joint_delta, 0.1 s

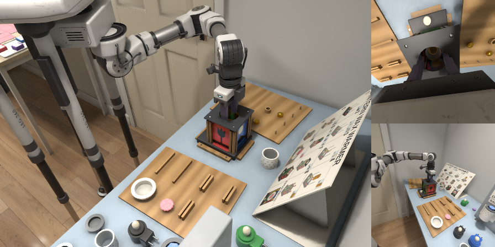R joints -41 96 80 117 79 96 134, 647 -131 140, 0 -1 -100, 51 86 0, 48. Torso joints 592. Base. Camera 647 -860 754, -15 73 -66, 99 13 -8

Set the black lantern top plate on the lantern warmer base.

R500499502501502499500507 B500500500
